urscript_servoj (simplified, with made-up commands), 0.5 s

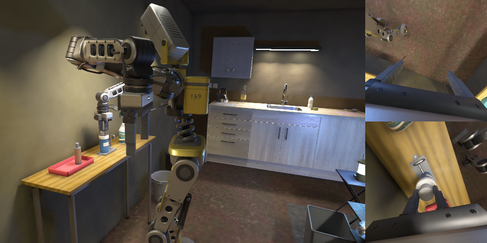R joints 88 38 -109 90 89 -70 -11, 478 -192 135, 0 0 -100, -89 46 0, 35. L joints 112 30 73 112 71 88 36, 57 572 343, 0 0 -100, 0 100 0, 110. Torso joints 460. Base. Camera -85 1093 517, 7 -97 -22, -100 -8 4
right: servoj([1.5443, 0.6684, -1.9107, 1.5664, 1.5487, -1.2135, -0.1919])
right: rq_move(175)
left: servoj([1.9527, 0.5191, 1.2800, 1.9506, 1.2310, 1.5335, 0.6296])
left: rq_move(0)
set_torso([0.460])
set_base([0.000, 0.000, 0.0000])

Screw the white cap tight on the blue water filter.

right: servoj([1.5412, 0.6705, -1.8970, 1.5689, 1.5462, -1.2231, -0.4261])
right: rq_move(255)
left: servoj([1.9539, 0.5192, 1.2713, 1.9462, 1.2263, 1.5417, 0.6310])
set_torso([0.457])
set_base([0.000, 0.000, -0.0001])
